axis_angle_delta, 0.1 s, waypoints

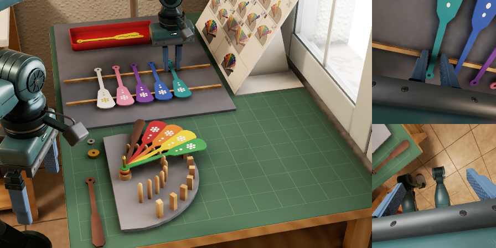R 385 -158 197, 0 0 -100, 0 -100 0, 110. L 471 556 28, -1 1 -100, -92 -38 0, 22. Base. Camera 715 -800 808, -12 81 -58, 99 15 0

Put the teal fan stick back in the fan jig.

right position: 0.0 0.0 0.0
left position: 0.0 0.0 -0.1; rotation: -0.74 0.25 0.63 0.2; gripper: 2.2
base: 0.0 0.0 0.0
